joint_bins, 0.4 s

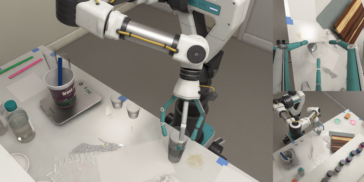R joints 103 5 -99 124 -115 78 -30, 360 153 123, 39 24 -89, 85 -48 24, 89, tips 0 -51 199, 44 25 200, -44 26 200. Torso joints 300. Camera 795 381 810, -51 -49 -71, -69 72 0

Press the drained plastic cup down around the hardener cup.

132 130 133 130 134 130 126 133 128 128 128 128 128 128 128 128 128 128
